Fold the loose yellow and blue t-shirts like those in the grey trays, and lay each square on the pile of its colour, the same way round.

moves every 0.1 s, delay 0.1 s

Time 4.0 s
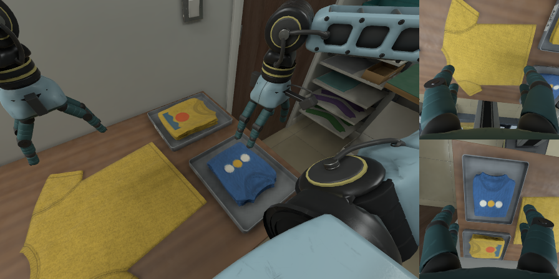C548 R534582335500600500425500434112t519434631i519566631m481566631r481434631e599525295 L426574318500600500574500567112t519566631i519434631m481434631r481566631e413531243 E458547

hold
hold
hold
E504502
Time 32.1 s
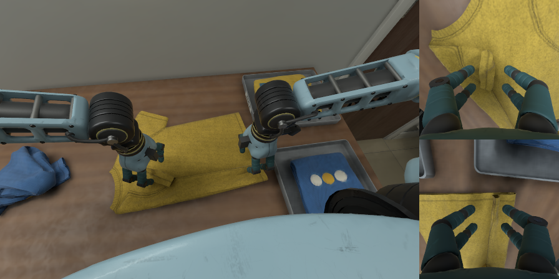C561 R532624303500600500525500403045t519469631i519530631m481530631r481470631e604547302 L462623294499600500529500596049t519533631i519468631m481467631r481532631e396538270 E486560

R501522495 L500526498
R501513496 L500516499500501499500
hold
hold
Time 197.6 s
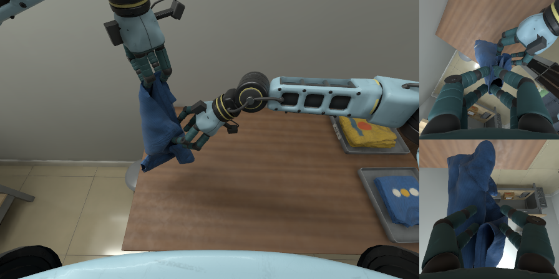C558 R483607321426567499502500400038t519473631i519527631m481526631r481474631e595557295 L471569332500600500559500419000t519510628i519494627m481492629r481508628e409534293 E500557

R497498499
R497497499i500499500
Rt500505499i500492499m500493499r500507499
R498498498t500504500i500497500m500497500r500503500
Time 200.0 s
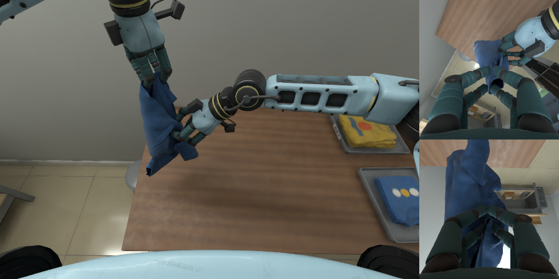C558 R481605321426567499502500400000t519491629i519504628m481508629r481492629e593557296 L471569332500600500559500419000t519510628i519494627m481492629r481508628e409534293 E500557

Rt500499501i500501501m500499500r500501500
Rt500509496i500487494m500484493r500516493
Rt500500501i500501501m500498500r500502500
Rt500510495i500487493m500484492r500516492
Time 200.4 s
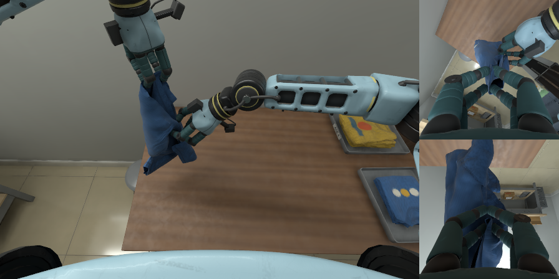C558 R481605321426567499502500400000t519491629i519503628m481508630r481492629e593557296 L471569332500600500559500419000t519510628i519494627m481492629r481508628e409534293 E500557

Rt500501500i500499500m500496499r500503499
Rt500508496i500488494m500485493r500515493
Rt500501502i500501503m500503502r500497502
Rm500503501
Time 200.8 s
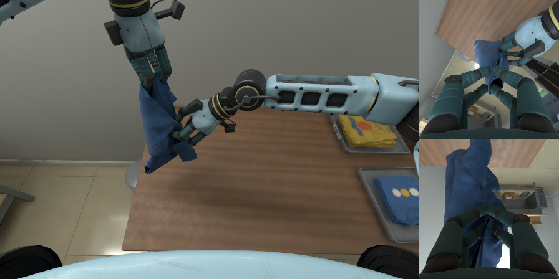C558 R481605321426567499502500400000t519491630i519503629m481508630r481492630e593557296 L471569332500600500559500419000t519510628i519494627m481492629r481508628e409534293 E500557

Rt500502501i500500502r500497501
Rt500505500i500496501
Rt500506499i500495500
Rt500506499
Rt500508499
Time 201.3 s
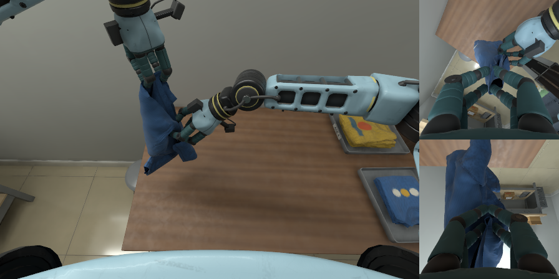C558 R481605321426567499502500400000t519492632i519505633m481510631r481489631e593557296 L471569332500600500559500419000t519510628i519494627m481492629r481508628e409534293 E500557

Rt500511494i500483491m500487494r500514494
Rt500521487i500468479m500472484r500528484
Rt500529479i500457464m500463472r500538472
Ri500458465m500464473r500536473
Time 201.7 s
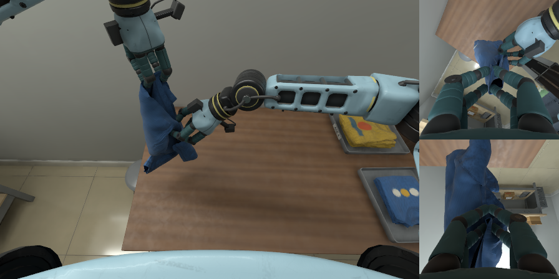C558 R481605321426567499502500400000t519495631i519504633m481507630r481492630e593557296 L471569332500600500559500419000t519510628i519494627m481492629r481508628e409534293 E500557

Rt500528481
hold
hold
hold
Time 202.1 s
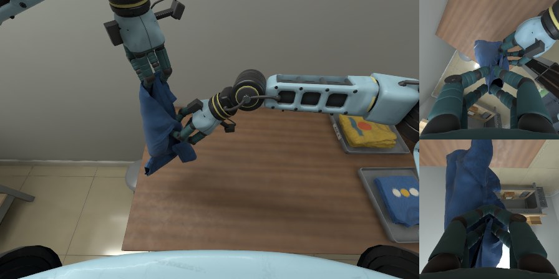C558 R481605321426567499502500400000t519495631i519504633m481507630r481492630e593557296 L471569332500600500559500419000t519510628i519494627m481492629r481508628e409534293 E500557

hold
hold
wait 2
R501499498500501500500 L500500498500499500500
R501499497 L500500498500498500500
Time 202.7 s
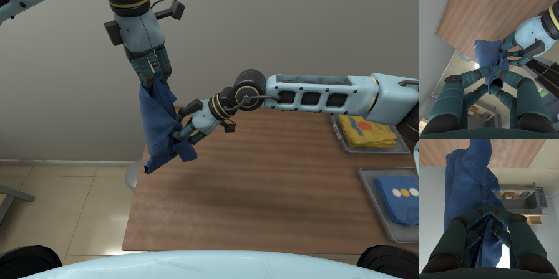C558 R481605321426567499501500400000t519495631i519504633m481507630r481492630e593557296 L471569332500600500559500419000t519510628i519494627m481492629r481508628e409534293 E500557

R502498496500501499500 L500500499500496500500
R502498495 L500499499500495500500
R503498495500501498500 L500499499500493500500
R504498495500501498500 L500500499501491500500
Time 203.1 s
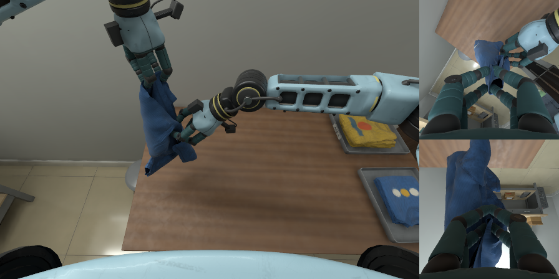C558 R482605320427568500500500400000t519495631i519504633m481507630r481492630e594555296 L471569332500600500564500423000t519510628i519494627m481492629r481508628e409534293 E500557

R505497495500501497500 L500500499501490500500
R505497494500501497500 L500500499500489500500
R505496494500501497500 L501500499500488500500
R506496494500501497500 L501501500500487500500
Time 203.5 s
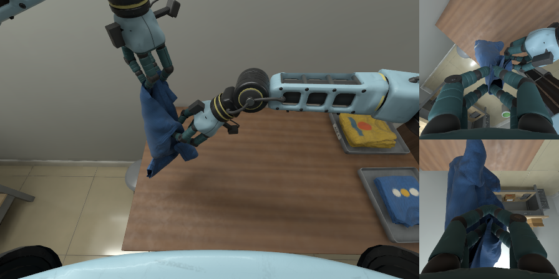C558 R484604319429570501499500400000t519495631i519504633m481507630r481492630e595553295 L471570332500600500573500432000t519510628i519494627m481492629r481508628e409534293 E500557

R507496494499502496500 L500501500500485500500
R508496495499502496500 L500501500500484500500
R509496495500502495500 L500501500500483500500
R509496495500502495500 L500501501501482500500
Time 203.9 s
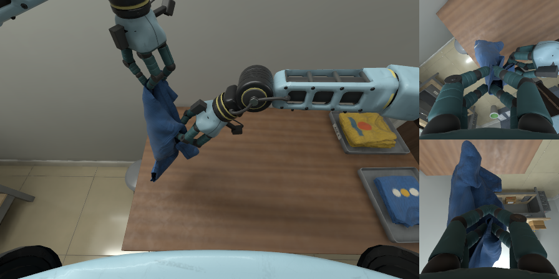C558 R486603317432574502497499400000t519495631i519504633m481507630r481492630e596551295 L471570333500600500585500447000t519510628i519494627m481492628r481508628e409533293 E500557

R510495496500502495500 L500501501501482500500
R510495497500502496500 L500501500500482500500
R510494498500501496500 L500502500500482500500
R510494499500501495500 L501502501500482500500
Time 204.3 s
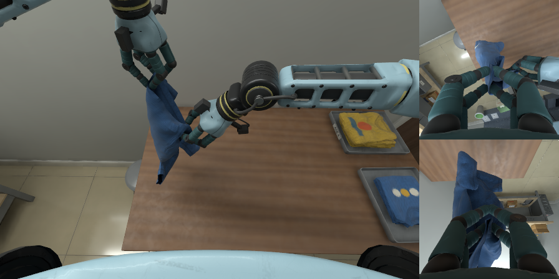C558 R490601317436577503494500400000t519495631i519504633m481507630r481492630e597548294 L471571334500600500594500467000t519510628i519494627m481492629r481508628e409533293 E500557

R510495499499502495500 L500502501500482500500
R510495500499502495500 L500502501500482500500
R510495501500501495500 L500502501500482500500
R511494502500501494500 L501502501501482500500
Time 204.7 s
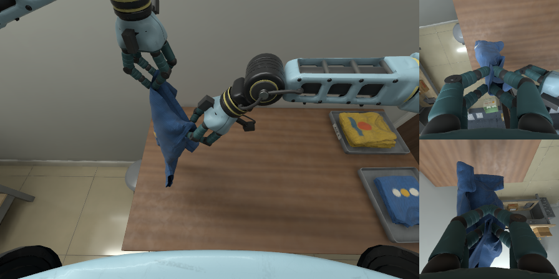C558 R493600317441581504493499400000t519495631i519504633m481507630r481492630e598546293 L471572334500600500599500488000t519510628i519494627m481492629r481508628e409533293 E500557

R512494503500500494500 L501502501501482500500
R513494504499500493500 L501502501500482500500
R513494505499500493500 L501502501500482500500e503497501
R514494506500500493500 L502503502500482500500
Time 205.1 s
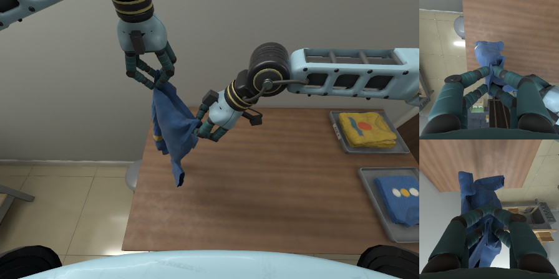C558 R498598319448585503492499400000t519495631i519504633m481507630r481492630e599543293 L472573335500600500600500510000t519510628i519494627m481492629r481508628e409533293 E500557

R515494507500500493500 L502503502500482500500
R515494508500500493500 L502503502500482500500
R516494508499500493500 L502503502500482500500
R516494509500500493500 L502503502501482500500
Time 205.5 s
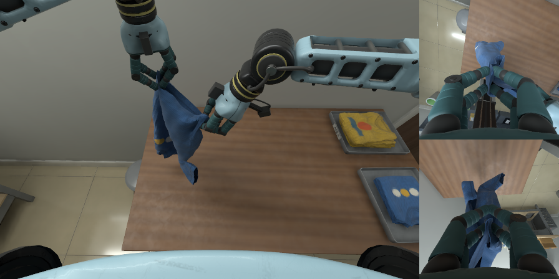C558 R503596322455589503492500400000t519495631i519504633m481507630r481492630e599541292 L472574337500600500595500531000t519510628i519494627m481492629r481508628e410533293 E500557

R515494509500500493500 L502503502501482500500
R515493509500500493500 L502503503500482500500
R514493509499500493500 L502503503500482500500
R514493509499500494500 L502504503500481500500
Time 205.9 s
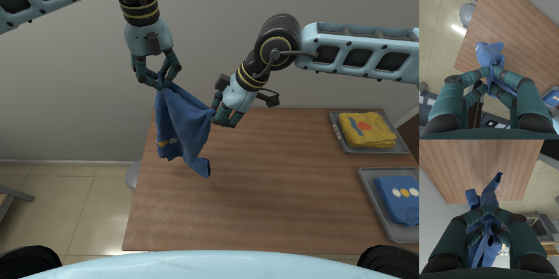C558 R509594326462593503492500400000t519495631i519504633m481507630r481492630e599539292 L473576338500600500586500551000t519510628i519494627m481492629r481508628e411533294 E500557

R513494509500500493500 L502504503500482500500
R512493509500500493500 L503503503500482500500
R511493508500499493500 L503503503500482500500
R510492509500499494500 L502503503501482500500
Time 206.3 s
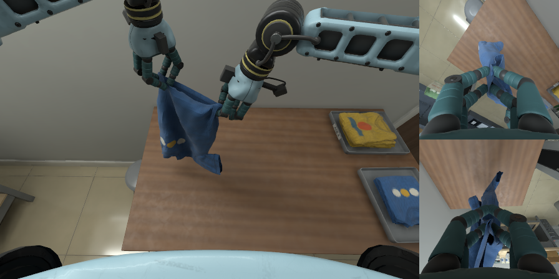C558 R513592329470595502493500400000t519495631i519504633m481507630r481492630e598537292 L474577340500600500573500569000t519510628i519494627m481492629r481508628e413533295 E500557

R510493510500498494500 L502503503501482500500
R509493510500498494500 L502503503500482500500
R509492511500498494500 L502503503500482500500
R509492512500499495500 L502503504500482500500
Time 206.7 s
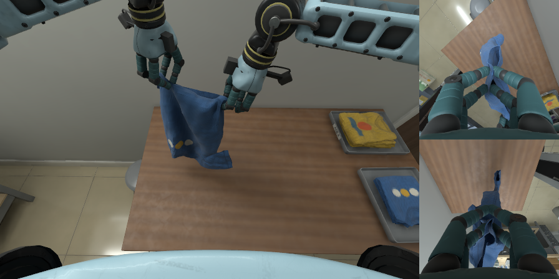C558 R517590333476597501495500400000t519495631i519504633m481507630r481492630e595536293 L475578341500600500556500583000t519510628i519494627m481492629r481508628e414533295 E500557

R508491512500498495500 L503503504500482500500
R507491512500498494500 L503503504500482500500e507497502
R507491513500498494500 L503503504501482500500
R506492513500498494500 L502503504501482500500
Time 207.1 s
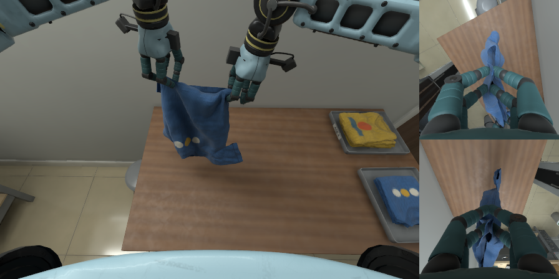C558 R520587338483599500497500400000t519495631i519504633m481507630r481492630e592534294 L476580343499600500536500593000t519510628i519494627m481492628r481508628e416532296 E500557

R505492512501499495500 L502502504501484500500
R505492511501499495500 L502502503500485500500
R504493510500499496500e489493503 L502502503500486500500
R504494509500499496500 L502502502500487500500
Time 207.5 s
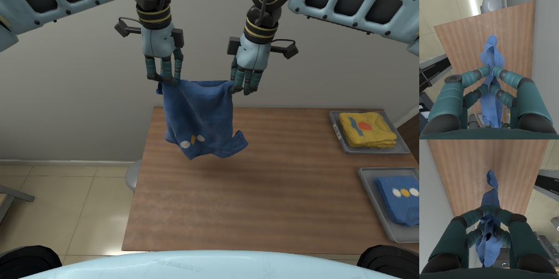C558 R522584342489599500499500400000t519495631i519504633m481507630r481492630e589532295 L476581345499600500518500598000t519510628i519494627m481492628r481508628e417532296 E500557

R503494509500499497500 L502502502500489500500
R503494508500499497500 L502502502500490500500
R502495506500499497500 L502501502500492500500
R502496505 L501501501501493500500
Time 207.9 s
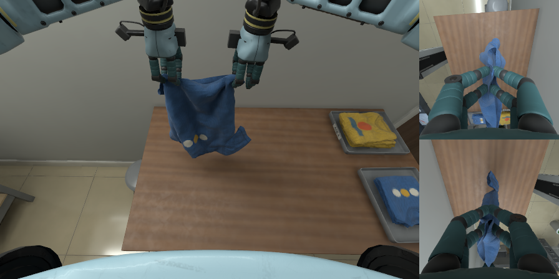C558 R523583346492600499500499400000t519495631i519504633m481507630r481492630e586531296 L477582346499600500506500600000t519510628i519494627m481492628r481508628e419532297 E500557

R501497504501499498500 L501500501501494500500
R501497502 L500500500500495500500
hold
hold
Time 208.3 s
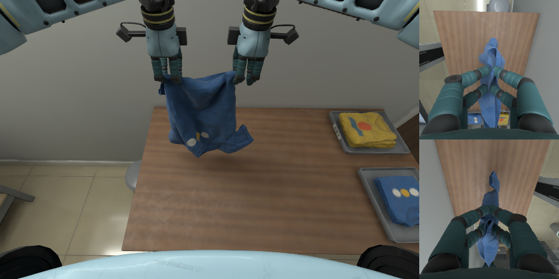C558 R523582347494600500501500400000t519495631i519504633m481507630r481492630e584530297 L477582347499600500500500600000t519510628i519494627m481492628r481508628e419532297 E500557

R500499499
hold
hold
hold
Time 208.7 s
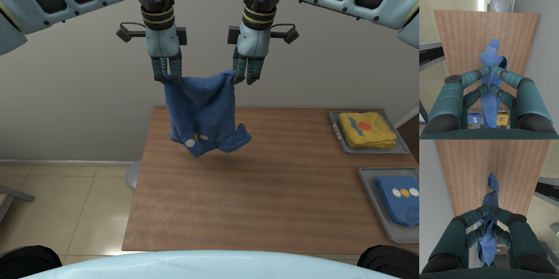C558 R523582347494600500501500400000t519495631i519504633m481507630r481492630e584530297 L477582347499600500499500600000t519510628i519494627m481492628r481508628e419532297 E500557

hold
hold
L501499498
hold
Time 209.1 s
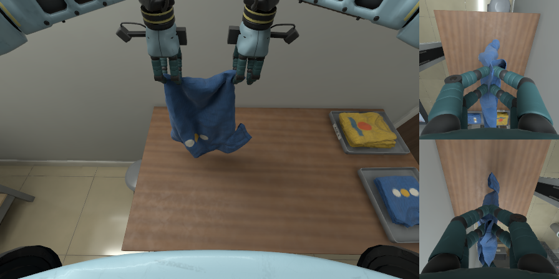C558 R523582347494600500501500400000t519495631i519504633m481507630r481492630e584530297 L477582347499600500500500600000t519510628i519494627m481492628r481508628e419532297 E500557

hold
hold
hold
hold
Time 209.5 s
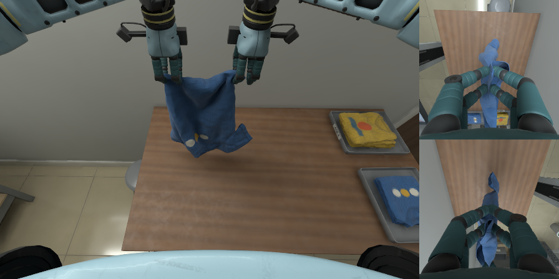C558 R523582347494600500501500400000t519495631i519504633m481507630r481492630e584530297 L478582347499600500500500600000t519510628i519494627m481492628r481508628e419532297 E500557

hold
hold
hold
hold
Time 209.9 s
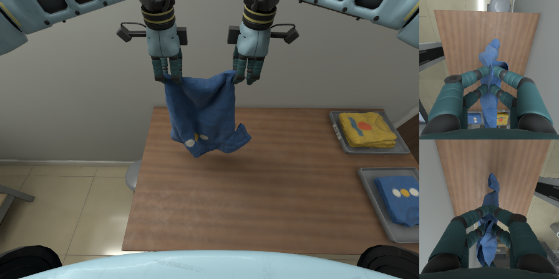C558 R523582347494600500501500400000t519495631i519504633m481507630r481492630e584530297 L478582347499600500500500600000t519510628i519494627m481492628r481508628e419532297 E500557

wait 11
R501499501500500499500 L501499500501499500500
R502499504501500499500 L501499503502499500500
R503499507502500499500 L502499507503500500500
R505500509504500499500 L503500510503500500500
R506500513505500499500 L505500513504500500500
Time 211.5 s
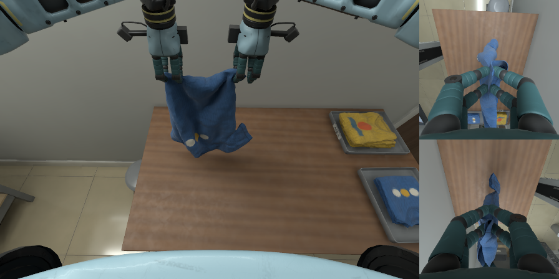C558 R524582349495600501501501400000t519495631i519504633m481507630r481492630e583530297 L478582349499600502499498600000t519510628i519494627m481492628r481508628e421532298 E500557

R508499516505500498500 L506500516505500500500
R508499518506500498500 L507499518506500500500
R509499520506501498500 L507499520507500500500
R509499520507500498500 L506499521507499500500
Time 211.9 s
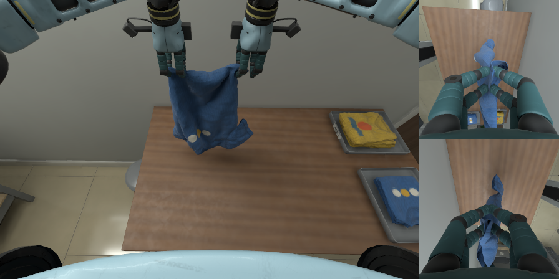C558 R526582356497600507501507400000t519495631i519504633m481507630r481492630e582530297 L480582355499600507499493600000t519510628i519495627m481492628r481508628e424532299 E500557

R509499521507500498500 L507500521507500500500
R509499520507500498500 L507500521507500500500
R509499520507501497500 L507500521508500500500
R509499521507500497500 L507499520508500500500
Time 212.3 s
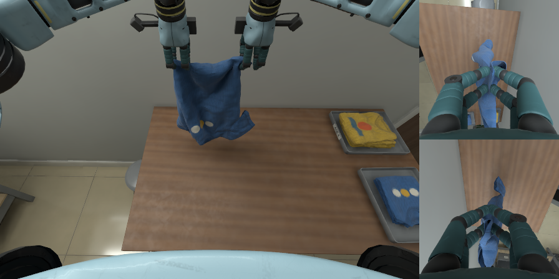C558 R530582364500599515501515401000t519495631i519504633m481507630r481492630e581531298 L483582363499599515499485599000t519510628i519495627m481492628r481508628e429533300 E500557

R509499521507500498500 L506499520507500499500
R509499521507500498500 L507499520507500499500
R509499520507500498500 L507499521507499500500
R508499520507500498500 L507499521507500500500
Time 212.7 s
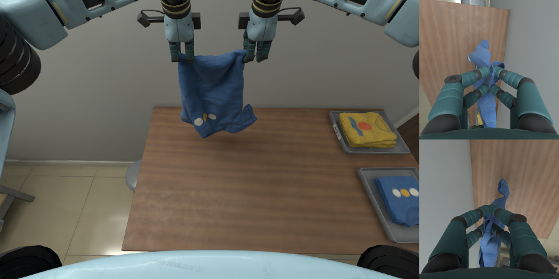C558 R533582372502597523501523403000t519495631i519504633m481507630r481492630e579531299 L485582371500597523499477597000t519510628i519495627m481492628r481508628e434534301 E500557

R509500520507500498500 L507500521508500500500
R509499521508501498500 L506500521508500500500r500468477
R509499521508501497500 L507500520508500500500
R508499520507500498500 L506499520507499500500
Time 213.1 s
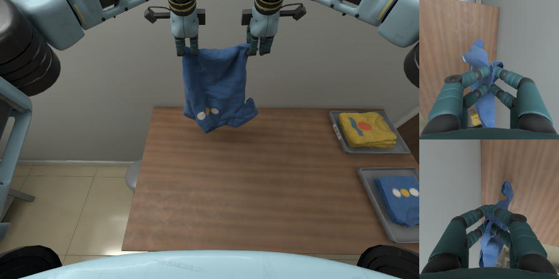C558 R536582380505595530502530405000t519495631i519504633m481507630r481492630e577532299 L487582379500595531499469595000t519510628i519495627m481492628r481508628e440535302 E500557

R508499520507500498500 L506499520507499500500
R509499520507500498500 L506499520507500500500
R508499518507500498500 L506500518507500500500
R507499515506500498500 L505500515506500500500
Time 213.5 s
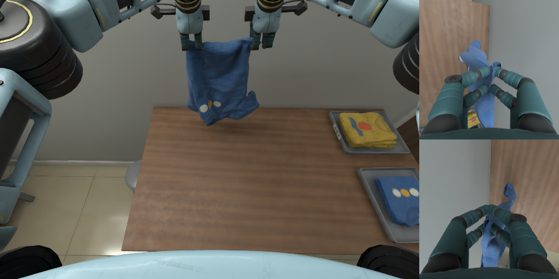C558 R539581388507592538503538407000t519495631i519504633m481507630r481492630e574533300 L490582387499593538498462593000t519510628i519495627m481492628r481508628e448537302 E500557

R506499512505500498500 L504499512505500500500
R504499509 L503499509504500500500
R502499506503500499500 L502499506503500500500
R501499503
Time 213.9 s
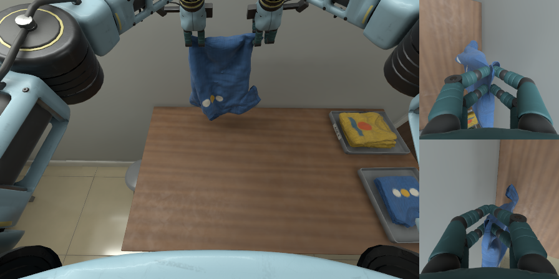C558 R541581392509590542504542409000t519495631i519504633m481507630r481492630e572534301 L492582392499591542498458591000t519510628i519495627m481492628r481508628e454539302 E500557

hold
hold
hold
hold
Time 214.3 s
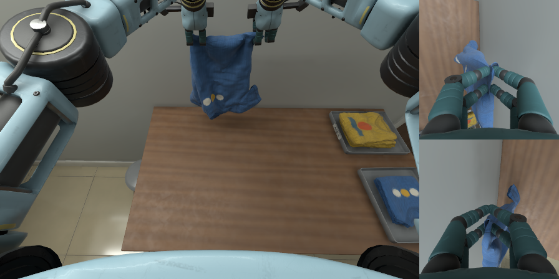C558 R542581394509590543504543410000t519495631i519504633m481507630r481492630e572535301 L492582393499590543499457590000t519510628i519495627m481492628r481508628e455539302 E500557

hold
L498499496
R499499497 L497500496
hold
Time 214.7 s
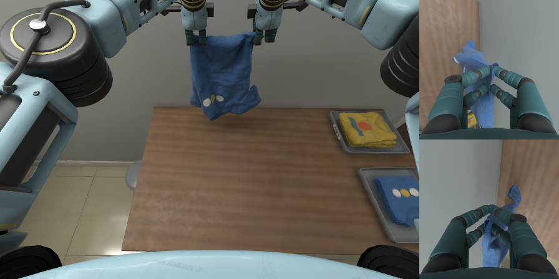C558 R542581394509590543504543410000t519495631i519504633m481507630r481492630e572535301 L492582393499590543499457590000t519510628i519495627m481492628r481508628e454539302 E500557

hold
hold
L499499496
R500499498
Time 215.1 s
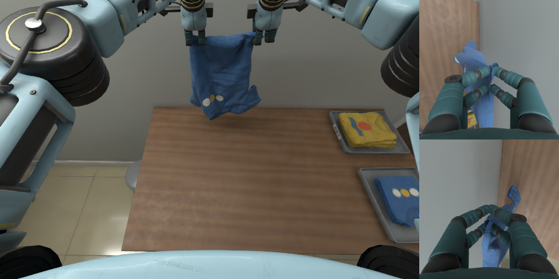C558 R542581393509590543504543410000t519495631i519504633m481507630r481492630e572534301 L492582393499590543498457590000t519510628i519495627m481492628r481508628e454539302 E500557

hold
hold
hold
hold
hold
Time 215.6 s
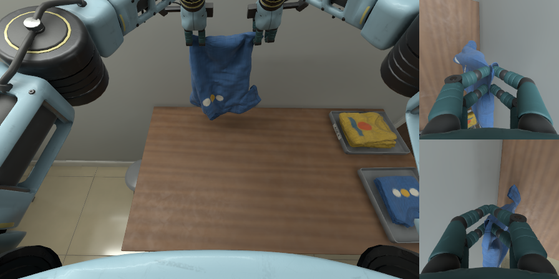C558 R542581393509590543504543410000t519495631i519504633m481507630r481492630e572535301 L492582393499590543498457590000t519510628i519495627m481492628r481508628e454539302 E500557

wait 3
R500500498 L499500497
R500505498e495506501 L499505497e503507500
R500513497e495514501 L499513497e502514500
R499521497e496522501 L498522497e501522500
R499527498e496527501 L498528497e501527500
